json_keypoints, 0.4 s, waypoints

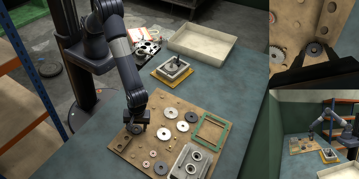R 529 -260 28, -1 0 -100, -84 -54 0, 63. Base. Camera 800 -662 811, -39 56 -73, 82 58 0
{"arm": {"points": [530.0, -259.9, 147.6, 564.4, -237.7, 27.4, 494.3, -282.1, 27.7]}, "base": [0.0, 0.0, 0.000]}

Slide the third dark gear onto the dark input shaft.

{"arm": {"points": [529.8, -260.1, 147.6, 547.9, -248.2, 27.5, 510.7, -271.9, 27.7]}, "base": [0.0, -0.1, 0.000]}
